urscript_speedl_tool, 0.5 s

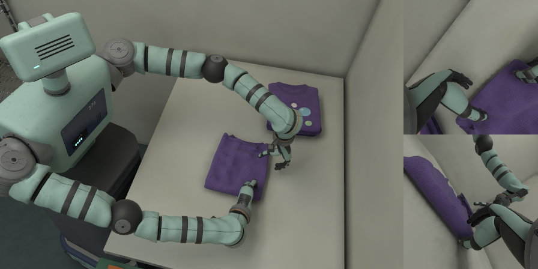R 162 992 534, 40 79 46, 23 -58 78, 33, tips 13 18 104, 18 63 105, 4 66 105. L 228 958 638, -54 83 14, -80 -56 21, 63, tips 12 -1 105, 18 -77 106, 3 -77 105. Base. Camera 1018, 0 79 62, 100 0 0

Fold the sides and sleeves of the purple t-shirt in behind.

speedl(in_tool([0.003, 0.003, 0.010, 0.00, 0.00, 0.00]), a=5) # right
rq_move(183) # right
set_thumb([0.000, 0.005, 0.001]) # right
set_index([0.000, -0.007, 0.001]) # right
set_middle([0.000, -0.005, 0.001]) # right
speedl(in_tool([0.000, 0.000, 0.000, 0.00, 0.00, 0.00]), a=5) # left
rq_move(54) # left
set_thumb([0.000, 0.000, 0.000]) # left
set_index([0.000, 0.000, 0.000]) # left
set_middle([0.000, 0.000, 0.000]) # left
set_base([0.000, 0.000, 0.000])
